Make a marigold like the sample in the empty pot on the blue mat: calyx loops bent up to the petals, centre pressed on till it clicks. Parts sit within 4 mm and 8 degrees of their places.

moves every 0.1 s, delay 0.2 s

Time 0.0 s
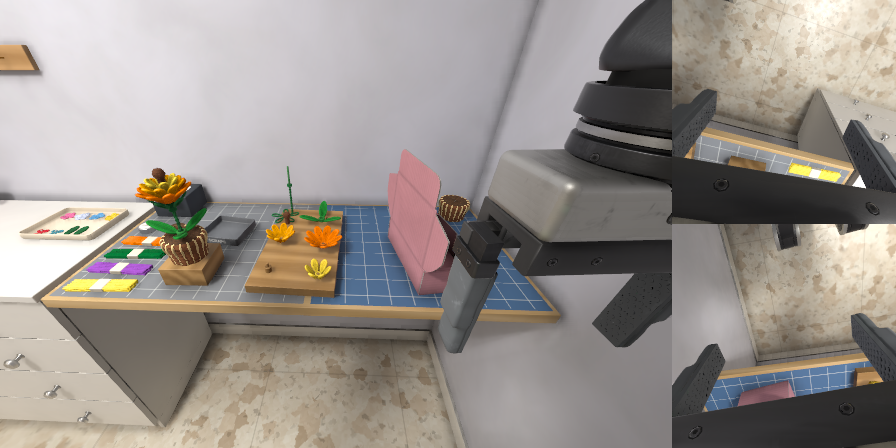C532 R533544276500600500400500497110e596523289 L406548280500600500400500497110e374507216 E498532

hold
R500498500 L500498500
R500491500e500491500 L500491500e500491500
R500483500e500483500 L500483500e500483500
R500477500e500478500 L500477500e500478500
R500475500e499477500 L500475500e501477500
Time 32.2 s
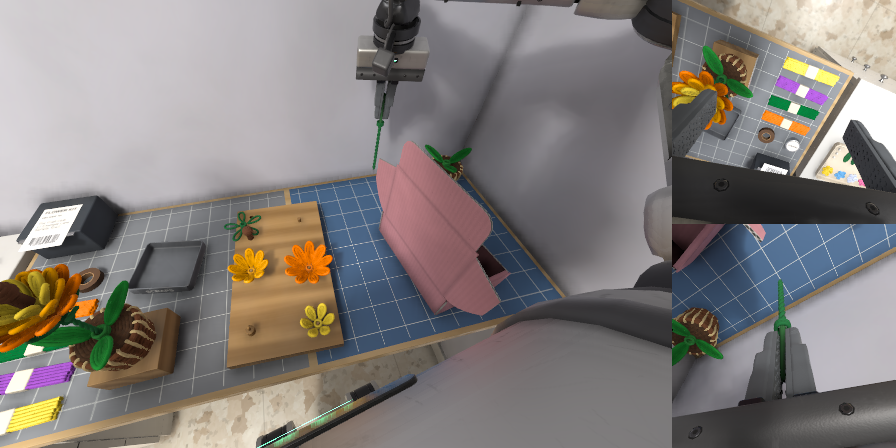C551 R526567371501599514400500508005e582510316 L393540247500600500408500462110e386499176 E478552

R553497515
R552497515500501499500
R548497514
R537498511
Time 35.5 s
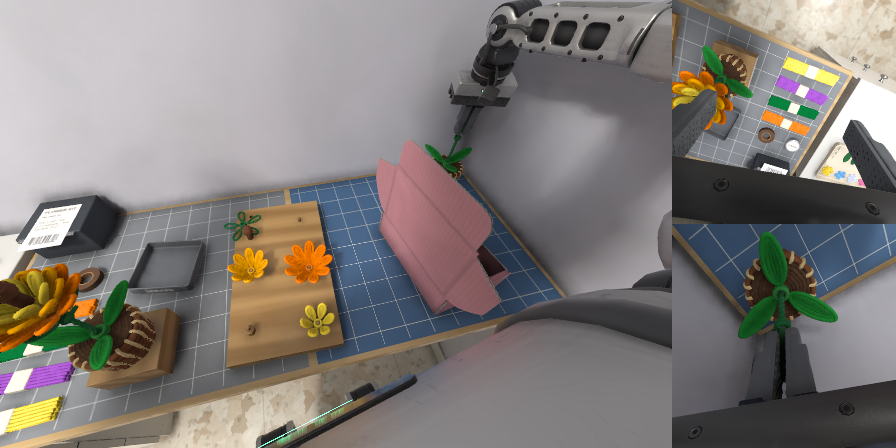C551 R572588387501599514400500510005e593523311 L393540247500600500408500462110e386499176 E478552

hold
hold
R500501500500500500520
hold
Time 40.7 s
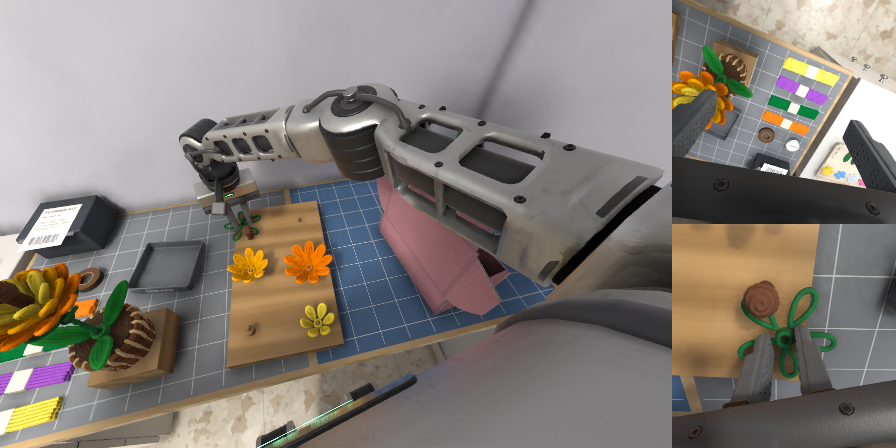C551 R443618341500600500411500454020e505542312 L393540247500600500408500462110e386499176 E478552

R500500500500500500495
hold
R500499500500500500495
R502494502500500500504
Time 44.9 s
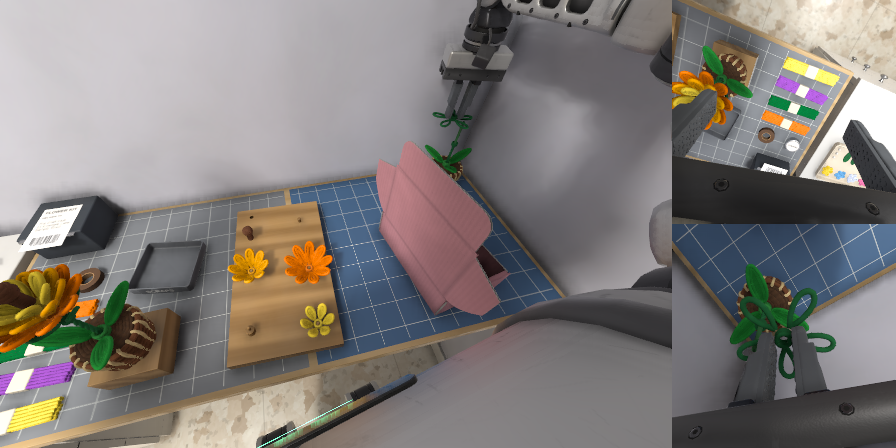C551 R567575384500600500400500510015e587519315 L393540247500600500408500462110e385499176 E478552

R506505502
R502510501
R500515501
R500519500
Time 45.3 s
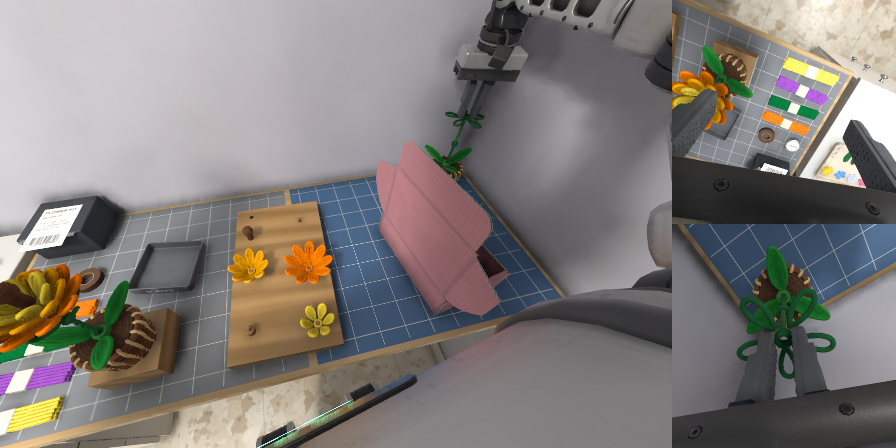C551 R572577386500600500400500510015e587519315 L393540247500600500408500462110e386499176 E478552

R500524500
R500526500
R500522500
R500514500
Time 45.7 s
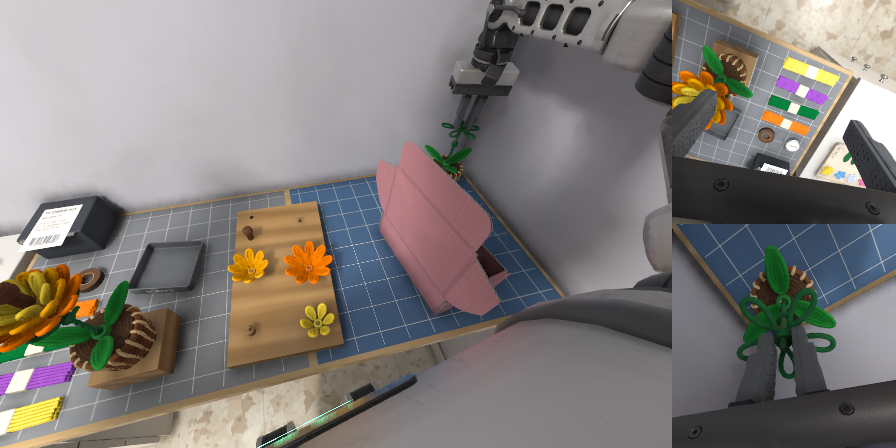C551 R572585386500600500400500510015e587523316 L393540247500600500408500462110e386499176 E478552

R500507500
hold
hold
R500500500500500500510
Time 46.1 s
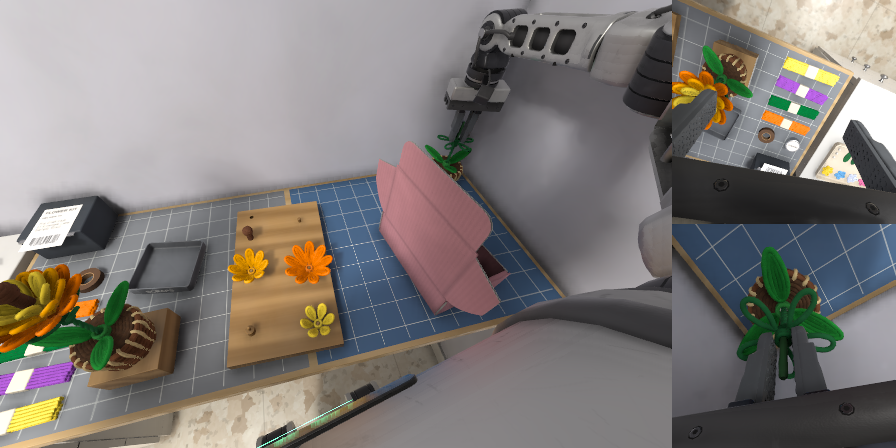C551 R572592386500600500400500510015e586525316 L393540247500600500408500462110e385499176 E478552

hold
hold
hold
R500498500
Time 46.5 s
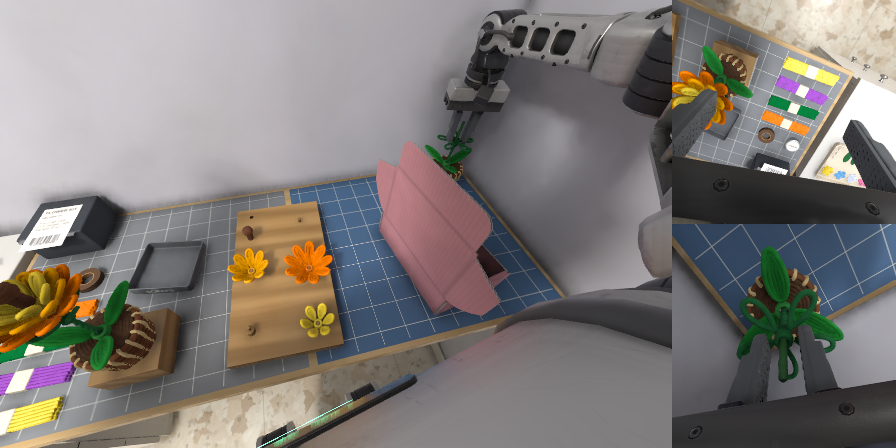C551 R572592386500600500400500510025e586525316 L393540247500600500408500462110e385499176 E478552

R500491500
R500482500
R499470500
R496463497500501500540e501482498
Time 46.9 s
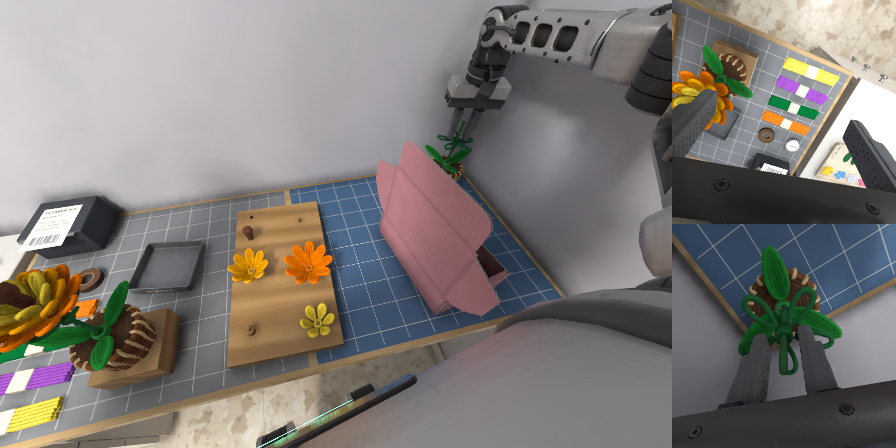C551 R572588386500600500400500510025e587524316 L393540247500600500408500462110e385499176 E478552

R486469490500503500540
R474480482500504500540
R463487475500506500540
R456489473500508500540
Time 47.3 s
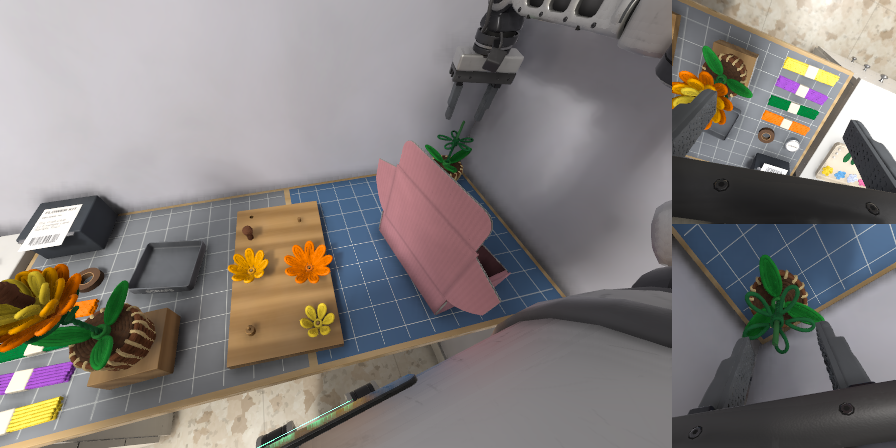C551 R566575382500600500401500513065e589518313 L393540247500600500407500462110e386499177 E478552

R451489474500509500514
R449488476499510500500
R448487479499511500500e484487507
R448487482500511500500
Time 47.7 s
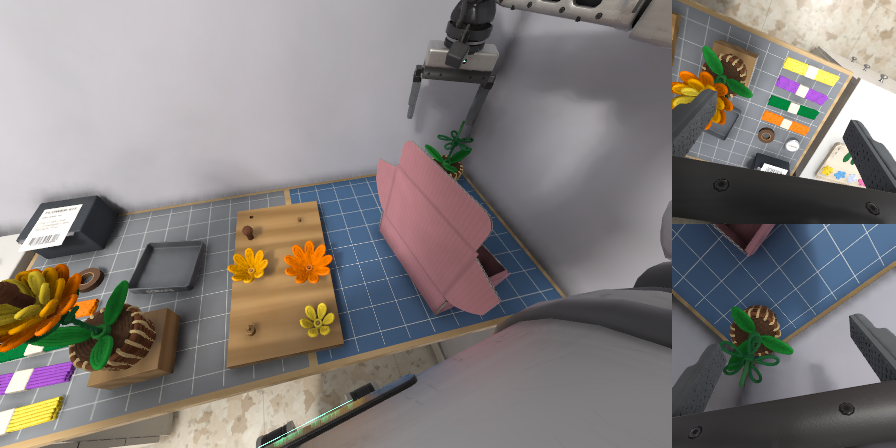C551 R549571372500600501403500524108e590515312 L393540247500600500408500462110e386499177 E478552

R447489484500511501500
R446493485500511501500
R448501481499510501500
R451509476499509500500e474494509
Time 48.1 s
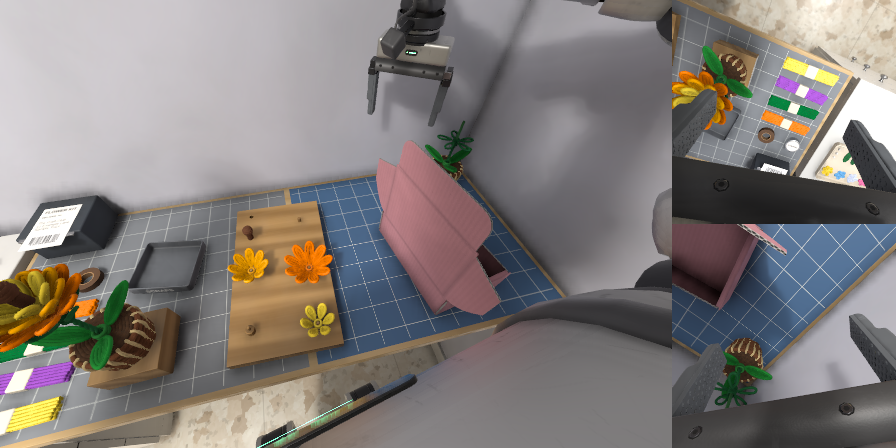C551 R523565363500600500409500542108e578510317 L393540247500600500408500462110e386499176 E478552

R458519470500508500500e479497507
R464526466500506500500e483501506
R470530463500504501500
R474531462
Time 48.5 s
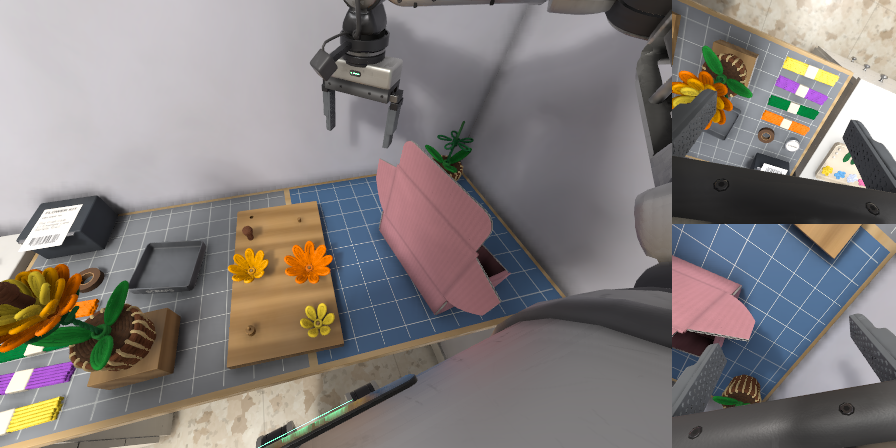C551 R506571353501600500414501551108e571508320 L393540247500600500408500462110e386499176 E478552

R477533461500501500500
R478533460
R480534459
R481533459500498501500
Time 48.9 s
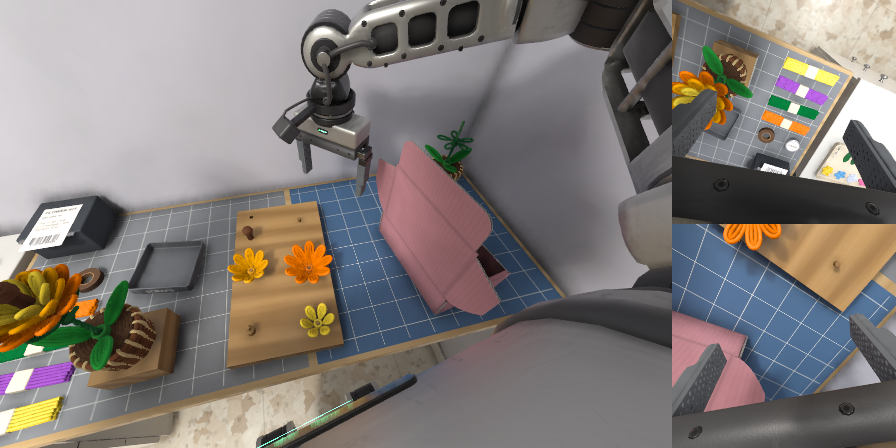C551 R494587334501600500416501554108e562512323 L393540247500600500408500462110e386499176 E478552

R483532460500497501500e476511505
R484530462499497500500e474509504
R488523470499497500500
R492515480
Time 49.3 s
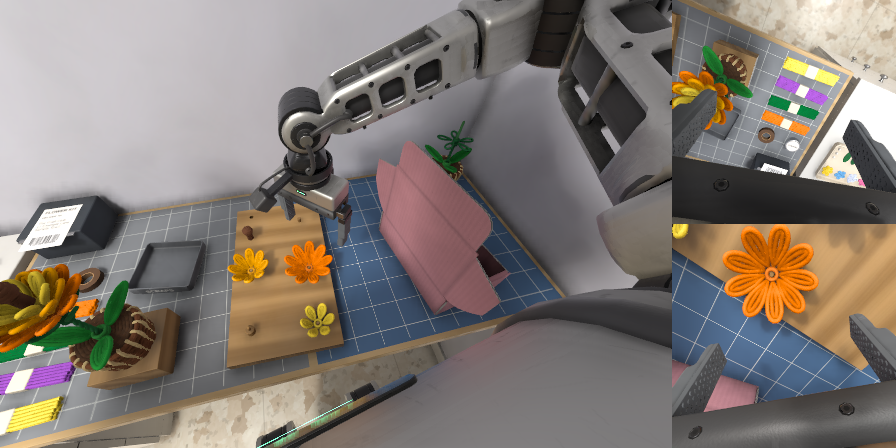C551 R486601317500600500414500551108e551516326 L393540247500600500407500462110e386499176 E478552

R496507490
hold
hold
hold
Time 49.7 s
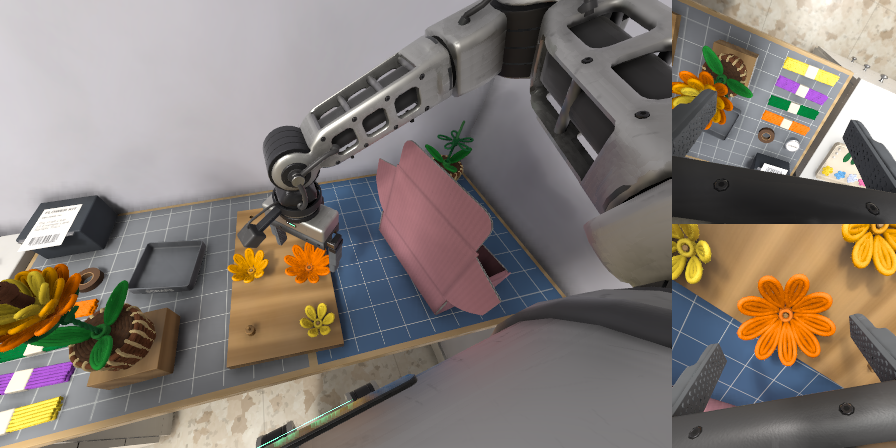C551 R484605311500600500413500549108e547518326 L393540247500600500408500462110e386499176 E478552

R500505500
R500511500
R500518500
R500521500500500500496
R501520500
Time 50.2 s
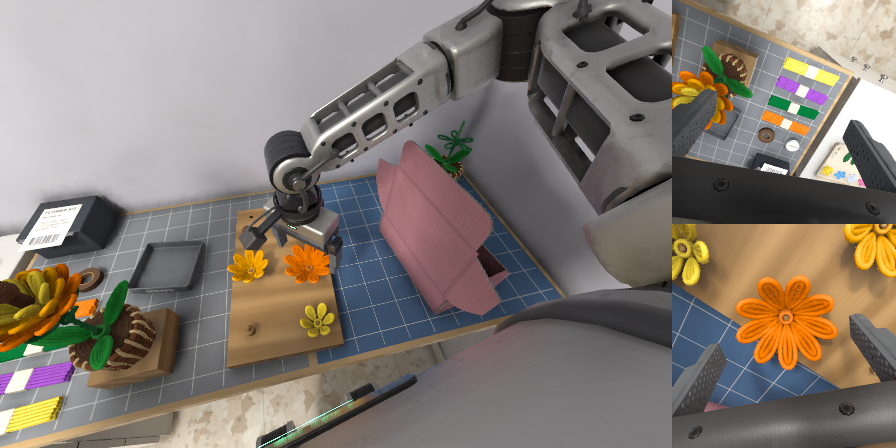C551 R484607311500600500413500549108e547520326 L393540247500600500408500462110e386499176 E478552

R500514501
R500507500500500500497
hold
hold
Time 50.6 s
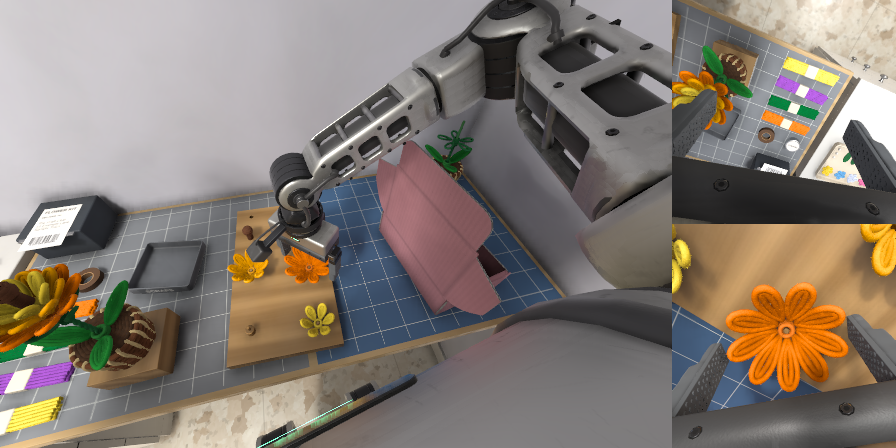C551 R484615311500600500413501549100e545525327 L393540247500600500408500462110e386499176 E478552

R500500500501500500496
hold
R500500500500500500496
hold
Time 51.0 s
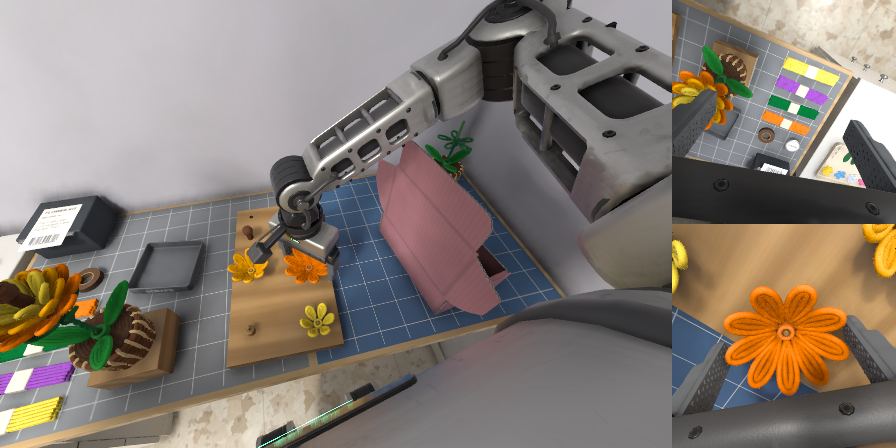C551 R484615311500600500413500549097e545525327 L393540247500600500408500462110e386499176 E478552

R500499500500500501496
R500491500
R500481501500500500496
R503468505
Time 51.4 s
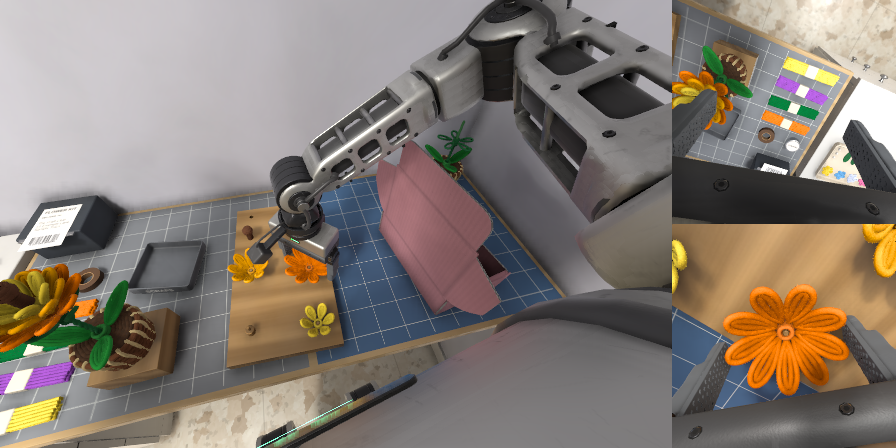C551 R484615311500600500413500549095e545525327 L393540247500600500408500462110e386499176 E478552

R506458511500499500500
R512457523500496500500e524476495
R516462534499495499500e527479494
R518466541499495499500
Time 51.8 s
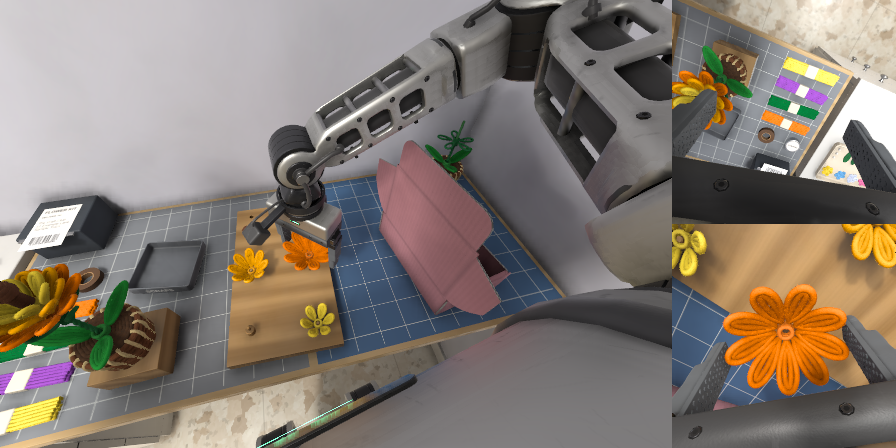C551 R485602314500600501413499549095e550518326 L393540247500600500408500462110e386499176 E478552

R518468543500495500500
R518468544501495500500
R519468544500494500500
R521469543500493500500
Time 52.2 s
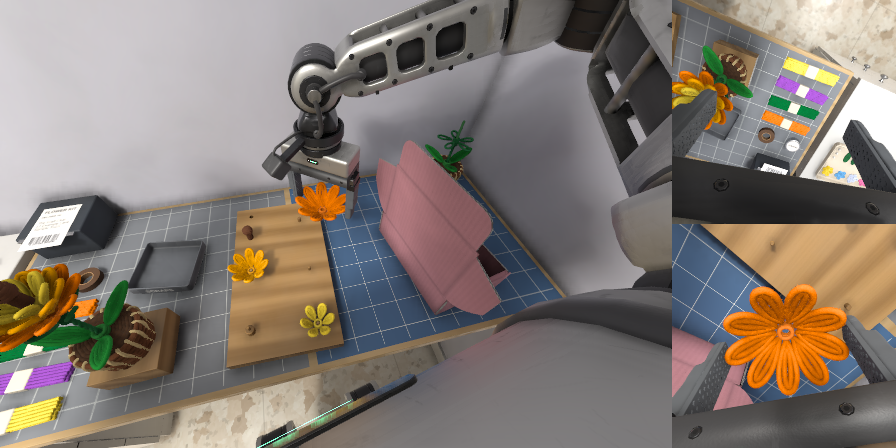C551 R492587330500600500409500542095e561511323 L393540247500600500407500462110e386499176 E478552

R525471541500493500500
R532474537501492500500
R540478533501492499500
R547485527500491499500e525499490
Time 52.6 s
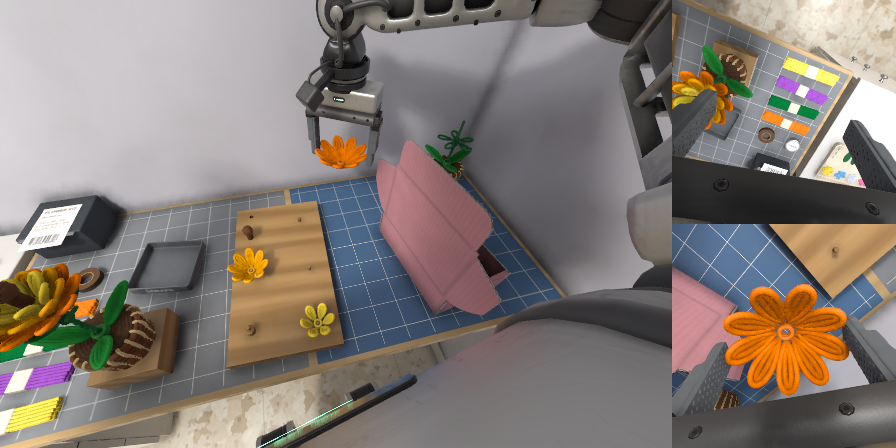C551 R502573348499600499406500533095e568509321 L393540247500600500408500462110e386499176 E478552

R551492522500491500500e528500488
R553499518500491500500
R554503517500492500500
R553508515500494499500
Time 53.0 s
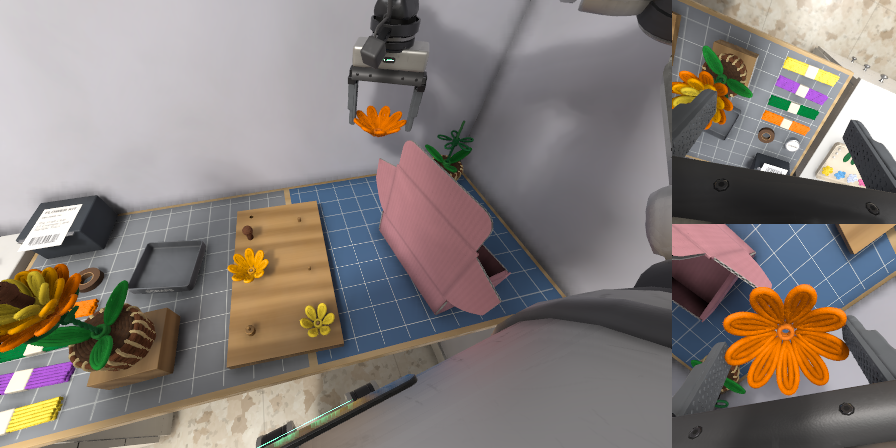C551 R524566362499600500402499519095e582510316 L393540247500600500408500462110e386499176 E478552

R550510514501496499500
R538508510501497499500
R525505507
R512503503
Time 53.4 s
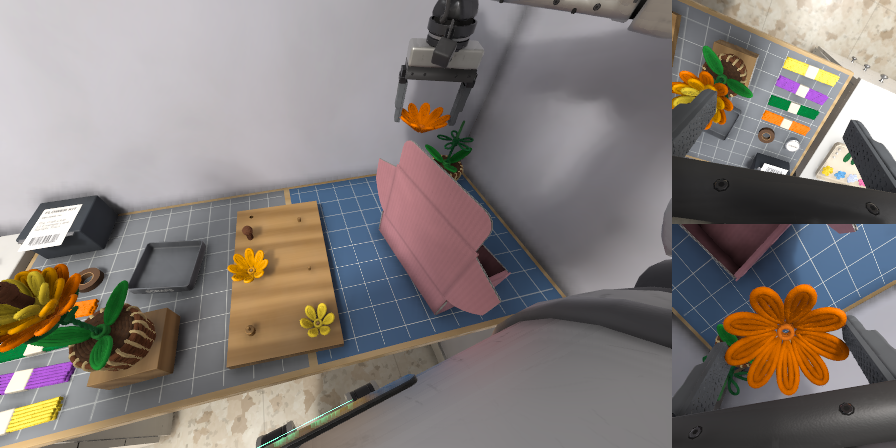C551 R544569367500600500401500512095e590514312 L393540247500600500408500462110e386499176 E478552

R504501501500500500500
hold
hold
R506501505
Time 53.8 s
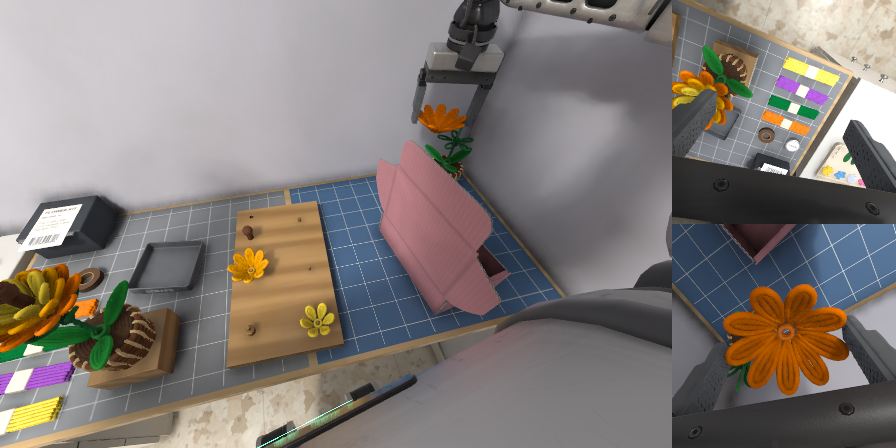C551 R551570369500600500401500510095e593516310 L393540247500600500407500462110e386499176 E478552

R515502512
R524502519
R530502523
R532503525
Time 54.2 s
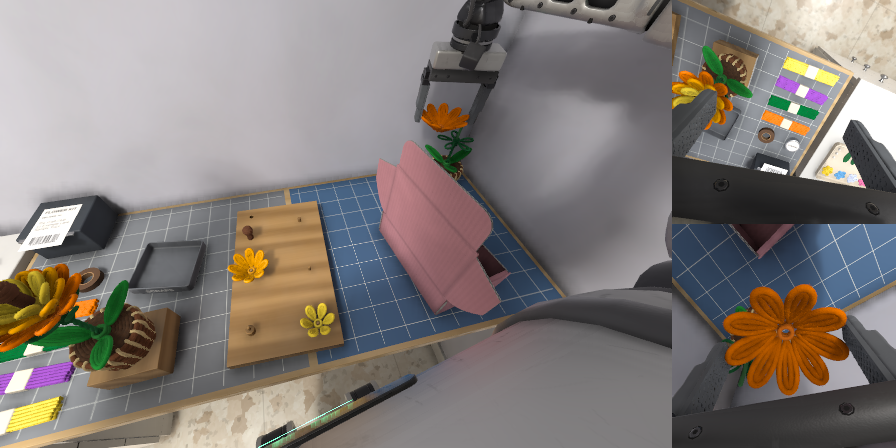C551 R555571372500600500401500510095e592516311 L393540247500600500408500462110e386499176 E478552

R532503525e490500506
R526502521e489500507
R519502515e491501505
R510505508501500500500
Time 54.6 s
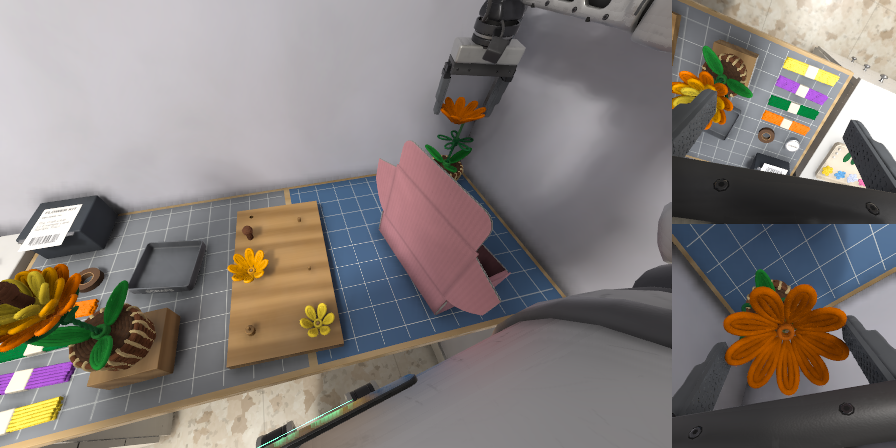C551 R569572383500600500401500510095e588517314 L393540247500600500408500462110e386499176 E478552

R503508503
R500512500
R500515500
R500519500
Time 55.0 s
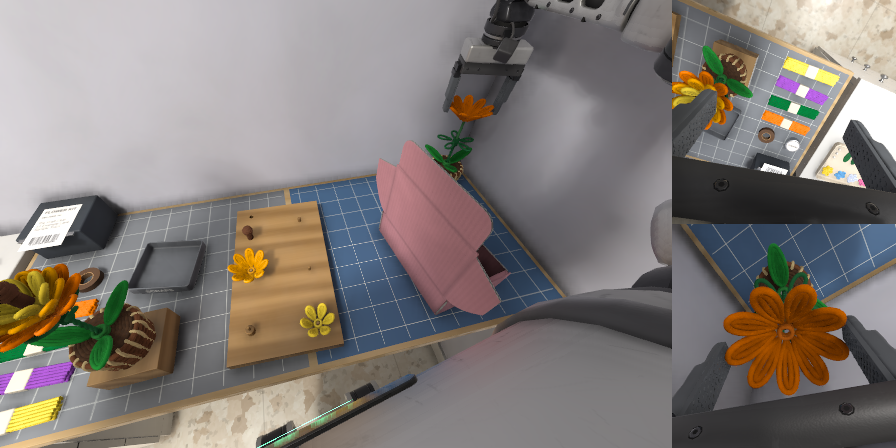C551 R572575386500600501400499510095e587518315 L393540247500600500407500462110e386499176 E478552

R500522500
R500519500
R500512500
R500505500
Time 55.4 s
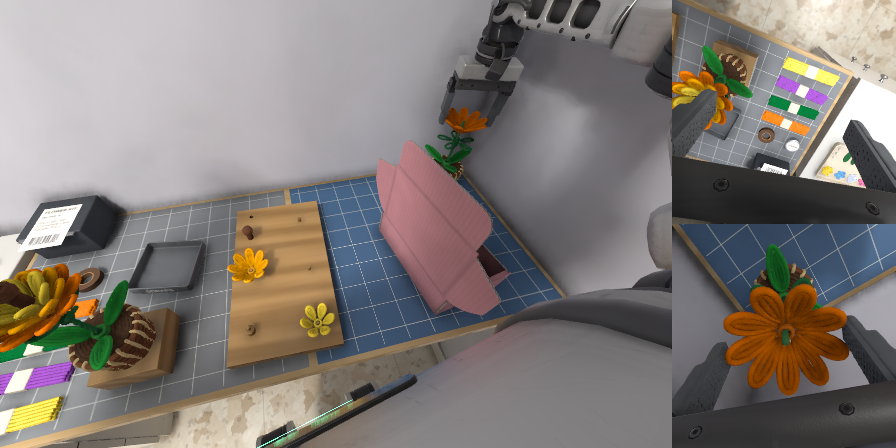C551 R573582386500600501401500510095e587521315 L393540247500600500408500462110e386499176 E478552

hold
hold
hold
hold
R500500500500500500512
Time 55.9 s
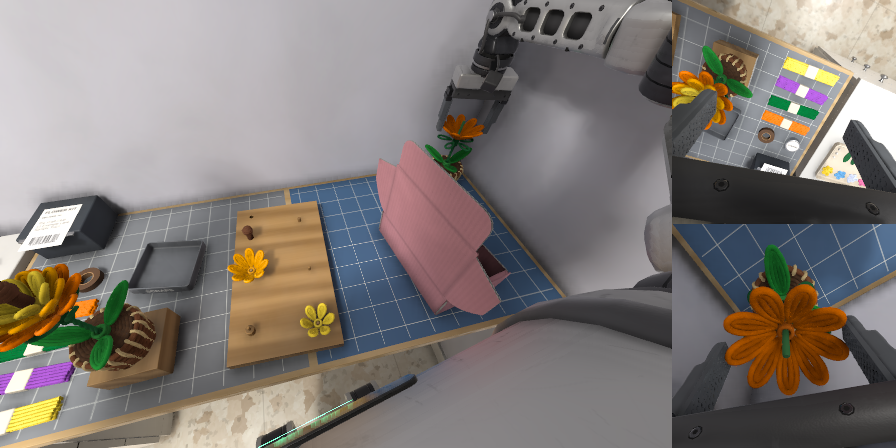C551 R573585386500600501401500510095e587522315 L393540247500600500408500462110e386499176 E478552

hold
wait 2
R500497500
R499492500
R499488500499500500500
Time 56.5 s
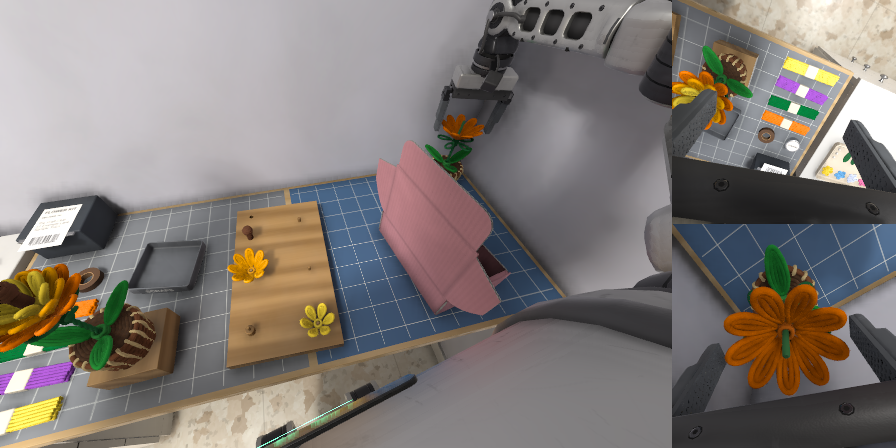C551 R573585386500600501401500510107e587522315 L393540247500600500408500462110e386499176 E478552

R499487500
R499490500
hold
hold
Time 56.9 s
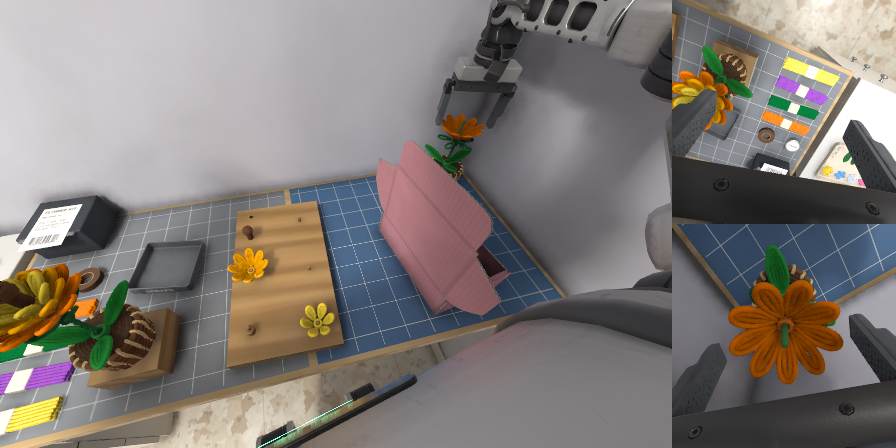C551 R572581386500600500401500510107e587521315 L393540247500600500408500462110e386499176 E478552

R500500500500500499496
hold
R500500500500500500496
hold
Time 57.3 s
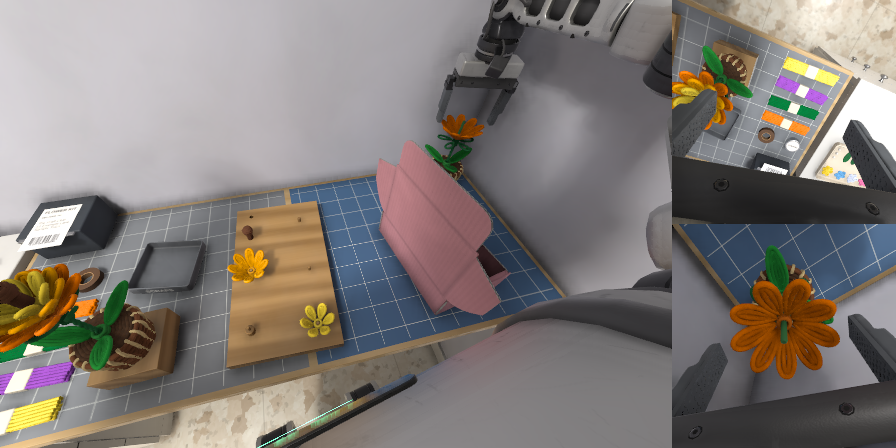C551 R572580386500600500401500510103e587520315 L393540247500600500408500462110e386499176 E478552

R500501500500500500496
R500500500
R500500500500500500496
hold
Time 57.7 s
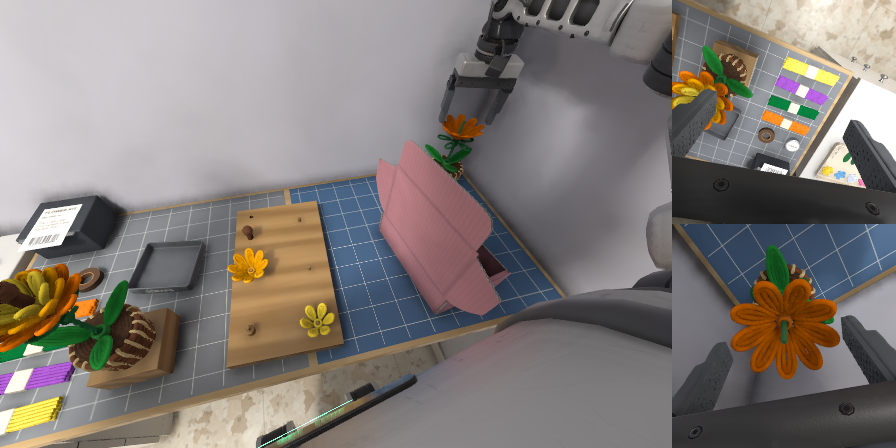C551 R572580386500600500401500510095e587520315 L393540247500600500408500462110e386499176 E478552

R500500500500500500496
hold
R500500500500500500496
hold
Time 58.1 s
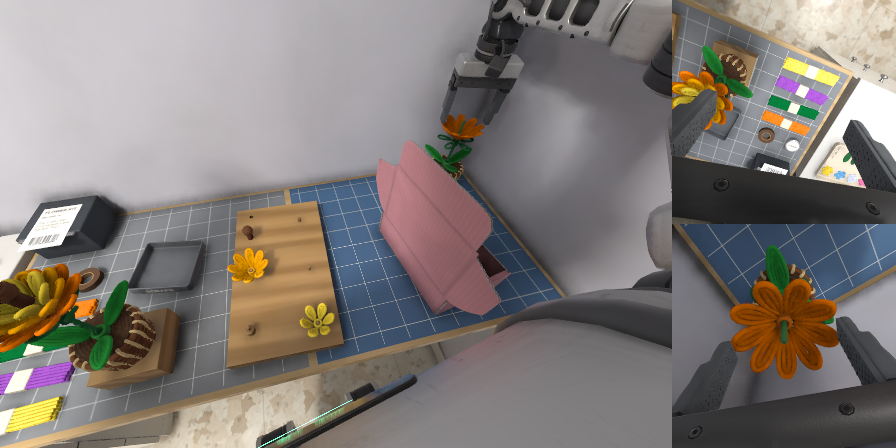C551 R572580386500600500401500510087e587520315 L393540247500600500408500462110e386499176 E478552

R500500500500500500496
hold
R500500500500500500496
hold
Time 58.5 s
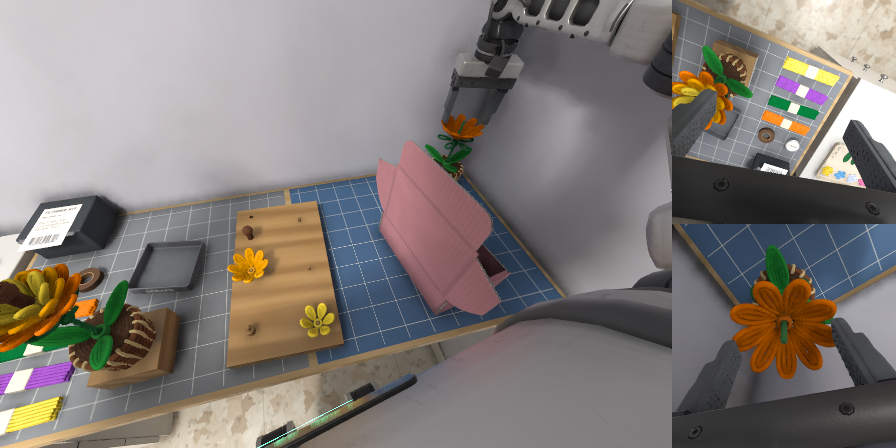C551 R572580386500600500401500510079e587520315 L393540247500600500408500462110e386499176 E478552

R500500500500500500496
hold
R500500500500500500496
hold
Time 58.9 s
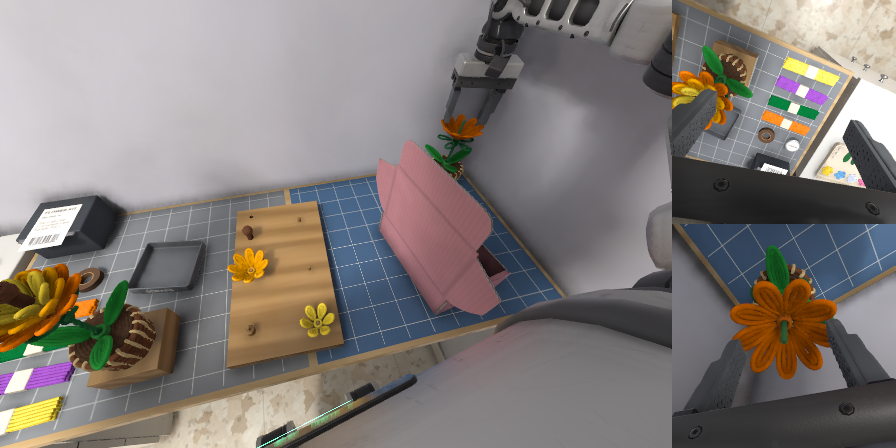C551 R572580386500600500401500510071e587520315 L393540247500600500408500462110e386499176 E478552

R500500500500500500496
hold
R500500500500500500496
hold
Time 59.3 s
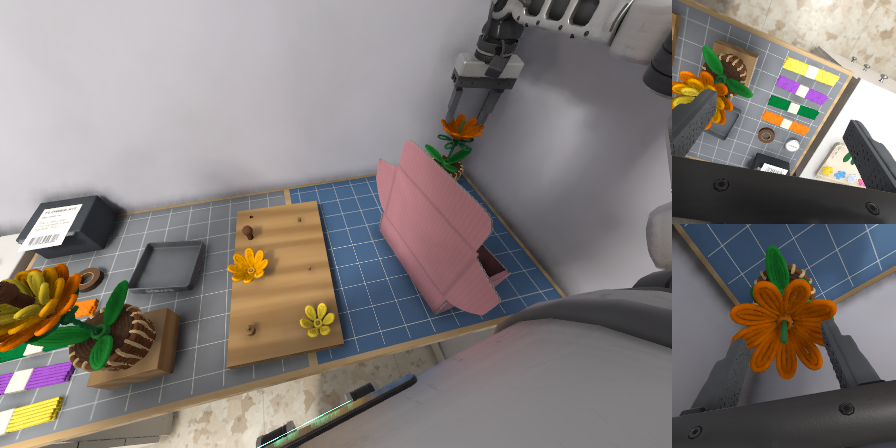C551 R572580386500600500401500510063e587520315 L393540247500600500408500462110e386499176 E478552

R500500500500500500496
hold
R500500500500500500496
hold
